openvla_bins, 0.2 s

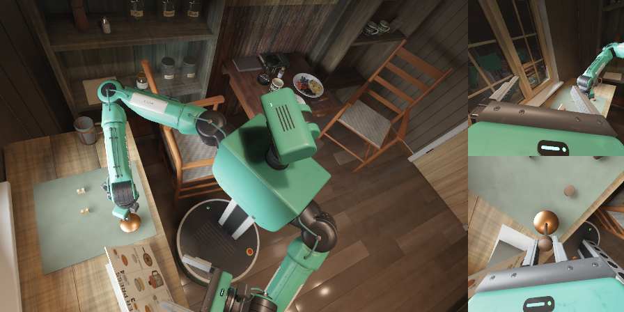R -435 234 1084, -24 53 81, 30 -76 58, 28. L -133 293 622, -93 -37 5, 24 -48 84, 110. Base. Camera 1311, 24 -51 -83

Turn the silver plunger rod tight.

128 129 128 108 169 193 48 128 128 128 128 128 128 255 128 128 128
